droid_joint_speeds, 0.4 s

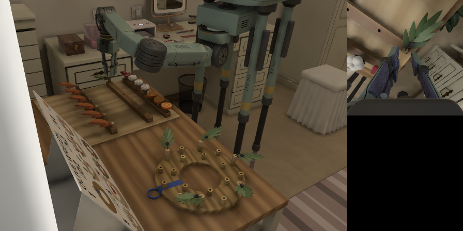R joints -5 100 78 112 76 97 48, 497 -354 84, 1 0 -100, 38 -92 0, 24. Torso joints 589. Base. Camera 1293 722 672, -65 -55 -52, -67 74 5

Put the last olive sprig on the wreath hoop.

[0.00, -0.08, 0.12, 0.05, 0.12, -0.09, -0.01, 0.80, 0.000, 0.000, 0.000, 0.000]
